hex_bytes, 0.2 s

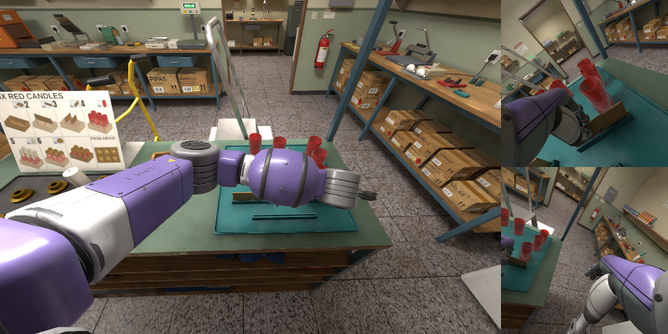R 437 202 126, 0 100 0, 32 0 95, 96, tips 15 -12 123, 21 106 124, 4 106 125, -13 107 122. L 185 451 321, 0 100 8, 2 8 -100, 0, tips 15 -40 124, 23 -52 126, 6 -52 124, -10 -40 61. Base. Camera 509, 0 72 70, 100 0 0

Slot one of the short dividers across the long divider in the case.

8008008008008008000008008008008008008008008008008008008008007EA6EE800800800FFE8008008008008008008008008008007F97EC800800800
